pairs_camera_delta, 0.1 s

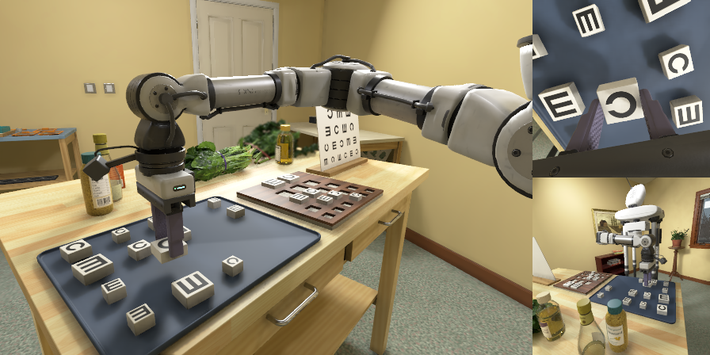R -157 104 465, -1 96 28, -66 -22 72, 43. Base. Camera 288, 1 -96 -29

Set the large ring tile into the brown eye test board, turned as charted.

position x=+28 y=-23 z=+38 rotation rx=-0.1 ry=+10.1 rz=+3.0 grip=-10
